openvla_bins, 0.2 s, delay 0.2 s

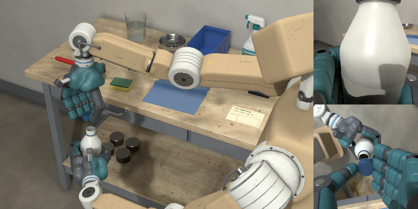R -229 23 1526, -2 85 52, -71 -38 60, 29, tips 0 -29 180, 43 25 183, 14 25 183, -14 25 183, -43 25 183. L -250 160 1665, -18 -53 83, 98 -7 17, 6, tips 0 33 182, 43 2 169, 14 2 169, -14 2 169, -43 1 169. Camera 1244, -1 -80 -60

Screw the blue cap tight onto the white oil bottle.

132 138 132 128 128 128 23 128 126 128 128 128 128 128 128 128 128 128 128 128 128 128 128 128 128 128 128 128 0 128 128 128 128 128 128 128 128 128 128 128 128 128 128 128
